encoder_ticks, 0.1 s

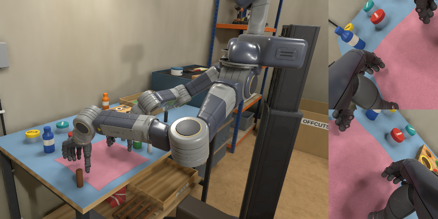R joints -27 58 -59 59 9 -90 80, 496 177 29, 1 -1 -100, 99 -13 1, 77, tips 15 1 124, 21 92 126, 4 93 125, -12 93 122, -27 91 108. L joints 65 70 -88 72 92 -54 -36, 564 340 31, 1 0 -100, -81 59 -1, 76, tips 15 -1 124, 21 -92 125, 4 -92 126, -12 -93 121, -28 -94 107. Torso joints 535. Base. Camera 138 969 501, 21 -92 -33, -97 -24 7
1744,2710,1379,2725,2156,1019,2956,77,15,1,124,21,92,126,4,93,125,-12,93,122,-27,91,108,2785,2849,1047,2864,3094,1437,1633,76,15,-1,124,21,-92,125,4,-92,126,-12,-93,121,-28,-94,107,535,0,0,2048

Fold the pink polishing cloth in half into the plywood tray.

1744,2705,1379,2720,2152,1028,2959,77,15,2,124,21,92,126,4,93,125,-12,93,122,-28,94,107,2785,2841,1044,2860,3089,1443,1628,76,15,-1,125,21,-92,125,4,-92,126,-12,-93,121,-27,-94,107,535,0,0,2048
